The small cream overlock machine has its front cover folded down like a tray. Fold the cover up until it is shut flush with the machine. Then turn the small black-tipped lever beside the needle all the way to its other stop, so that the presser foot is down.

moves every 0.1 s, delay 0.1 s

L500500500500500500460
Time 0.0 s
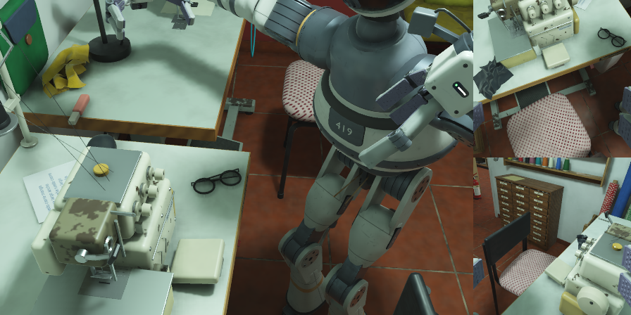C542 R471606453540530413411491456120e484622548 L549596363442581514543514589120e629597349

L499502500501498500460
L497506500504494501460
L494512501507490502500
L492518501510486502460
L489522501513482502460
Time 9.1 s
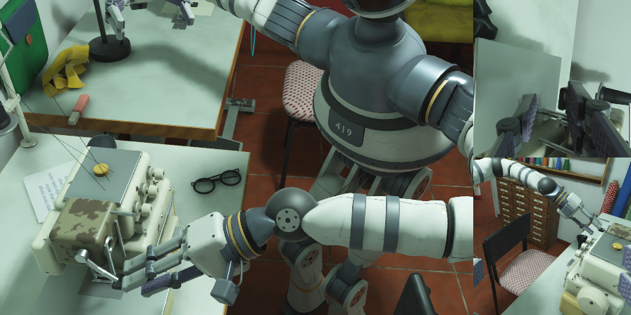C542 R470606453540530413411491456120e484623548 L476648347414550491450414495031e592612343

L539484503501500493540
L542484504501500492540
L541486504501501493540
L536488504501501494540
L527491503500500496540
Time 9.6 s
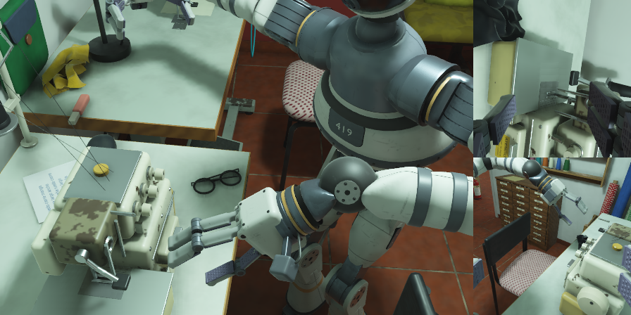C542 R471606453540529413411491456120e484623548 L496640349419558492442419494071e609607342

L518493502500500498537
L508497501
hold
hold
L500500500
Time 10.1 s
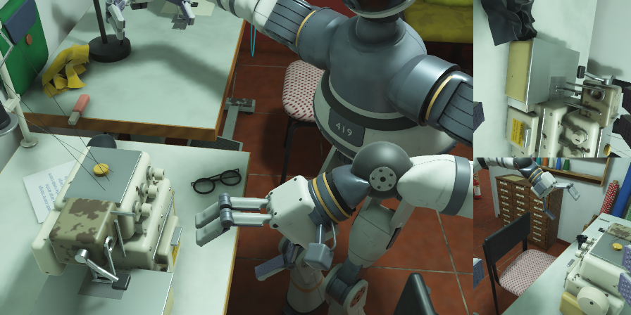C542 R471606453540530413411491456120e484623548 L504637349421561492439421494120e616606343

hold
hold
hold
hold
hold
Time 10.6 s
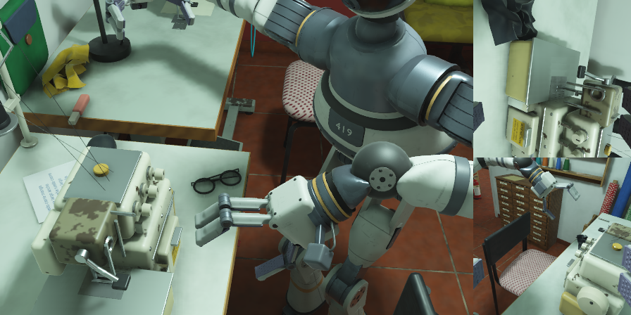C542 R471606453540530413411491456120e484623548 L504637349421561492439421494120e616606343

hold
hold
hold
hold
hold
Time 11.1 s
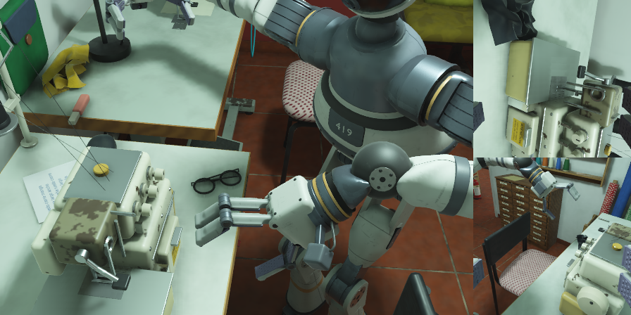C542 R471606453540530413411491456120e484623548 L504637349421561492439421494120e616606343

done
